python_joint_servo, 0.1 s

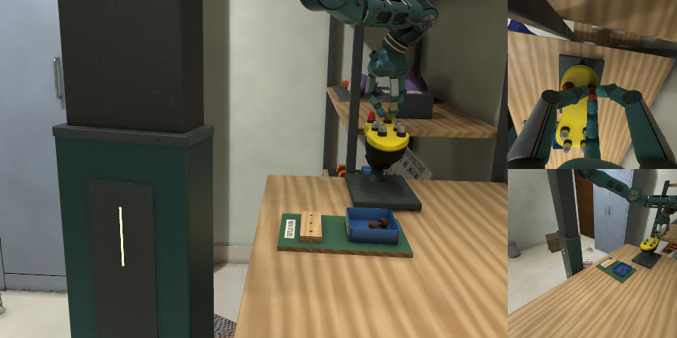R joints 48 57 31 32 -107 53, 487 -367 1013, 8 -7 -99, -16 -99 6, 13, tips 0 -15 152, 13 8 152, -13 7 152. Torso joints 814. Base. Camera -880 -432 1207, 93 28 -25, 29 -96 1
arm.servo_j([0.839, 0.996, 0.533, 0.559, -1.868, 0.929])
arm.gripper.move(0.013)
arm.move_thumb(0.000, -0.015, 0.152)
arm.move_index(0.013, 0.008, 0.152)
arm.move_middle(-0.013, 0.007, 0.152)
torso.move(0.814)
base.move(0.000, 0.000, 0.000)

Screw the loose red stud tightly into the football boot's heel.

arm.servo_j([0.841, 0.995, 0.532, 0.563, -1.859, 0.942])
arm.gripper.move(0.008)
arm.move_thumb(0.000, -0.013, 0.152)
arm.move_index(0.010, 0.006, 0.152)
arm.move_middle(-0.010, 0.006, 0.152)
